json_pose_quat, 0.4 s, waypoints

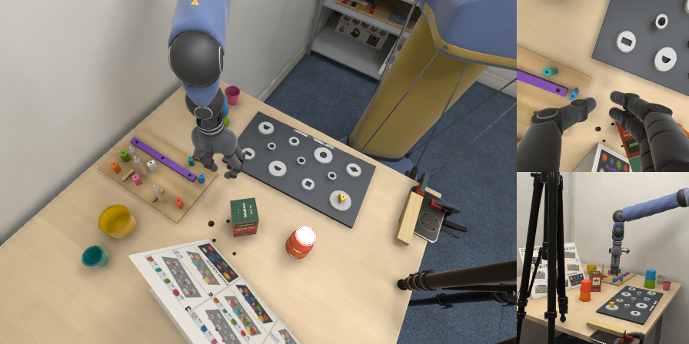R 557 -715 107, 0 8 -100, 0 100 8, 22, tips 0 -23 177, 15 21 178, -15 22 178. Base. Camera 930 -578 783, -49 -4 -87, -20 98 7
{"arm": {"position": [0.557, -0.715, 0.107], "rotation": [0.001, 0.000, -0.999, -0.039], "gripper": 0.022, "thumb": [0.000, -0.023, 0.177], "index": [0.015, 0.021, 0.178], "middle": [-0.015, 0.022, 0.178]}, "base": [0.000, 0.000, 0.000]}

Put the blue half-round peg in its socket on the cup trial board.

{"arm": {"position": [0.560, -0.778, 0.090], "rotation": [-0.006, -0.197, -0.980, -0.035], "index": [0.015, 0.022, 0.178]}}
